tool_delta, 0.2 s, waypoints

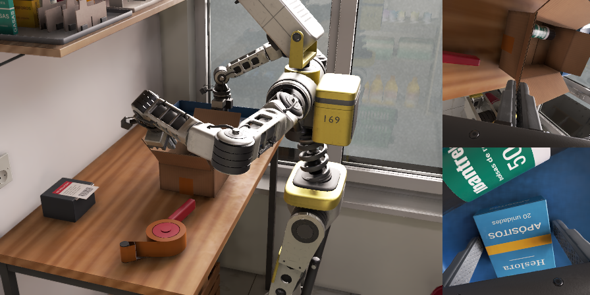R 0 852 2043, 0 100 0, 31 0 95, 94. L -139 631 1377, 21 77 61, 25 -64 73, 4. Base. Camera 873, 0 42 91, 100 0 0

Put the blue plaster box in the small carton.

R500500500500500500498 L500500500500500500503 B500500500
